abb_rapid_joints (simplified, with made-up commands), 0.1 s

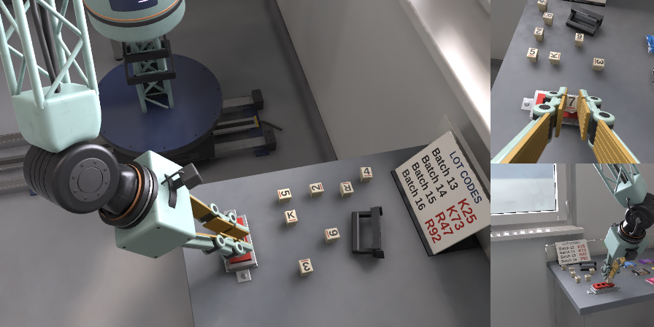R joints 5 56 88 49 50 -132, 903 120 74, 1 59 -81, 100 -1 1, 19. Torso joints 157. Camera 1249 53 836, -54 13 -83, 21 98 1
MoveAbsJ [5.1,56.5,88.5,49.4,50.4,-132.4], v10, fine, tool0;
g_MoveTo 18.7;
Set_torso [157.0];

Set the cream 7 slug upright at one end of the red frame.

MoveAbsJ [5.1,56.6,88.6,49.6,50.2,-132.7], v10, fine, tool0;
g_MoveTo 12.7;
